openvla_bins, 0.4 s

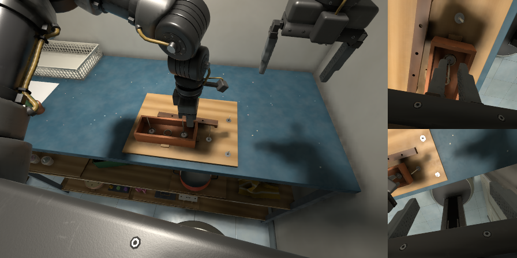R 202 -118 347, 0 58 81, 98 18 -13, 110. L -10 -28 545, 0 58 81, -13 81 -57, 18. Camera 542, 0 -58 -81

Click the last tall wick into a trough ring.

128 128 128 128 128 128 255 170 153 155 128 128 128 42
